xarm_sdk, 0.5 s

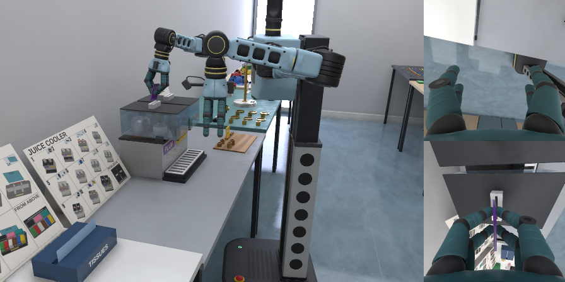R 519 25 362, 19 10 -98, -96 21 -17, 0, tips 19 -7 130, 19 7 131, -19 7 130, -19 -7 130. L 236 528 377, 0 0 -100, 0 -100 0, 112, tips 19 66 131, 19 -66 131, -19 -66 131, -19 66 131. Base. Camera 169 1524 677, 7 -94 -33, -100 -8 2
right.set_servo_cartesian([519.3, 25.0, 361.8, -170.3, 8.1, -100.9])
right.set_gripper_position(0)
right.move_thumb(18.6, -6.9, 130.2)
right.move_index(18.6, 6.8, 130.7)
right.move_middle(-18.6, 7.1, 130.4)
right.move_ring(-18.6, -6.6, 130.2)
left.set_servo_cartesian([235.8, 528.5, 376.9, 179.9, 0.1, 0.0])
left.set_gripper_position(850)
left.move_thumb(18.6, 66.1, 131.0)
left.move_index(18.6, -66.1, 131.0)
left.move_middle(-18.6, -66.1, 131.0)
left.move_ring(-18.6, 66.1, 131.0)
base.move(0.0, 0.0, 0.0)

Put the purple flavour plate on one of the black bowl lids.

right.set_servo_cartesian([515.8, 24.6, 354.9, -171.1, 8.2, -100.5])
right.move_thumb(18.6, 11.2, 121.0)
right.move_index(18.6, -22.6, 110.9)
right.move_middle(-18.6, -20.9, 111.7)
right.move_ring(-18.6, 20.7, 111.7)
left.set_servo_cartesian([235.8, 528.6, 376.9, 179.9, 0.1, 0.0])
base.move(0.0, 0.1, 0.0)
